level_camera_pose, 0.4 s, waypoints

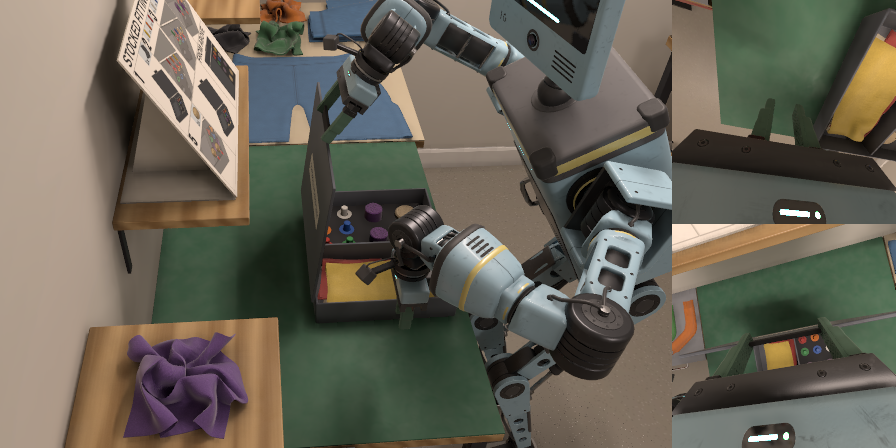R 7 741 1110, -56 83 -6, -10 0 100, 90. L 157 969 825, 0 100 -1, -10 1 100, 26. Base. Camera 1126, 2 67 74, 100 -3 0
R502685528444583494490500600090 L539742456500600499490501600026 B500500500

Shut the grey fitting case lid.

R512687529452588495490500600086
